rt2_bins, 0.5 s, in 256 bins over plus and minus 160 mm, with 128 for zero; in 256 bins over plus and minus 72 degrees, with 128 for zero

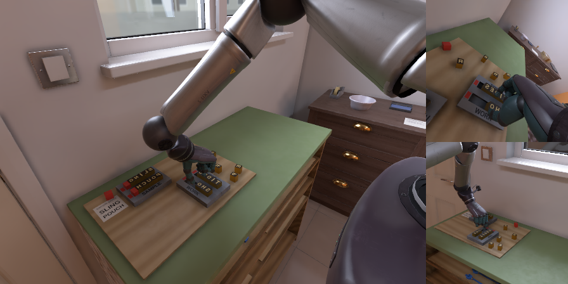R 547 0 927, 1 -1 -100, 7 -100 1, 19, tips 16 23 124, 16 71 125, 6 44 68, -10 42 59, -22 40 54. Base. Camera 140 307 1361, 63 -57 -52, -68 -73 -2

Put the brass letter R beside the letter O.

0 203 100 128 128 128 164 201 128 128 128 128 128 128 128 127 131 128 127 131 129 127 131 128 128 128
